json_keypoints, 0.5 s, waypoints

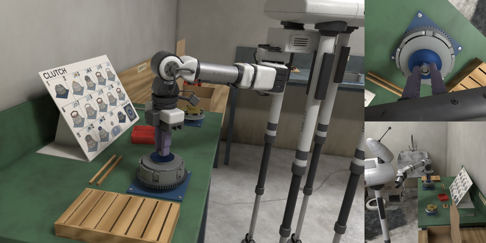R 709 473 71, 2 -1 -100, -54 84 -1, 18. Base. Camera 753 1206 424, -12 -93 -35, -99 11 6
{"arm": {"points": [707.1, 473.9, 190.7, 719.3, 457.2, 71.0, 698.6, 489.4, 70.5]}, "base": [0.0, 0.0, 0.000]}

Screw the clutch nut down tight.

{"arm": {"points": [707.1, 473.9, 190.7, 723.0, 451.6, 71.1, 695.0, 494.8, 70.4]}, "base": [0.1, 0.1, 0.000]}
